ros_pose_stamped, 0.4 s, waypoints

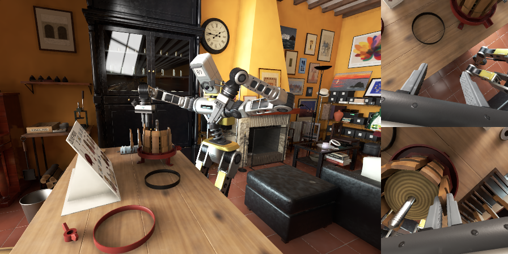R 519 -114 222, 0 0 -100, 58 -82 0, 10. L 404 332 306, 20 -43 -88, -91 -42 0, 62. Base. Camera 998 864 425, -64 -74 -20, -76 65 2
right_pose: {position: {x: 0.5188, y: -0.1135, z: 0.2221}, orientation: {x: -0.953, y: -0.303, z: -0.002, w: 0.001}}
right_gripper: {position: 0.0098}
left_pose: {position: {x: 0.4040, y: 0.3323, z: 0.3058}, orientation: {x: 0.819, y: -0.521, z: 0.203, w: 0.132}}
left_gripper: {position: 0.0618}
base: {forward: 0.0000, left: 0.0000, turn_left: 0.000}

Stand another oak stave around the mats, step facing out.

right_pose: {position: {x: 0.5191, y: -0.1149, z: 0.2126}, orientation: {x: -0.953, y: -0.302, z: -0.002, w: 0.001}}
right_gripper: {position: 0.0000}
left_pose: {position: {x: 0.4039, y: 0.3323, z: 0.3059}, orientation: {x: 0.819, y: -0.521, z: 0.203, w: 0.132}}
